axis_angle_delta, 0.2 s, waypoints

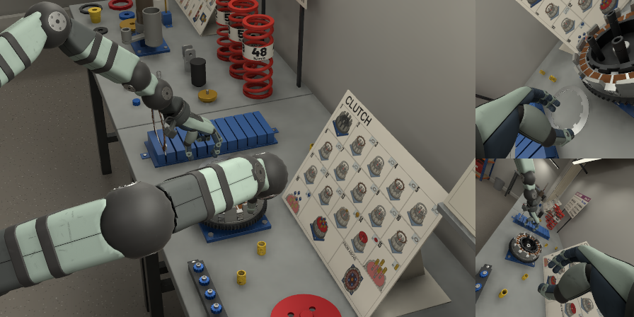R 585 -27 253, -4 25 -97, 51 84 19, 30, tips 13 18 104, 20 60 105, 5 61 105, -8 34 56. L 612 391 75, -1 -1 -100, -100 -2 1, 44, tips 13 -11 104, 20 -68 105, 6 -68 106, -9 -34 55. Base. Camera 224 -991 1054, 27 78 -57, 94 -33 -1

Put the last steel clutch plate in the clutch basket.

right position: 0.1 -0.1 -0.1; rotation: -0.39 0.40 -0.83 0.5; thumb: 0.0 0.0 0.0; index: 0.0 0.0 0.0; middle: 0.0 0.0 0.0; ring: 0.0 0.1 0.0
left position: 0.9 0.7 -2.0; rotation: 0.49 -0.48 -0.72 1.8; gripper: 4.4; thumb: 0.0 0.1 0.0; index: 0.0 0.0 0.0; middle: -0.1 -0.1 0.0; ring: 0.0 0.0 0.0
base: 0.0 0.0 0.0
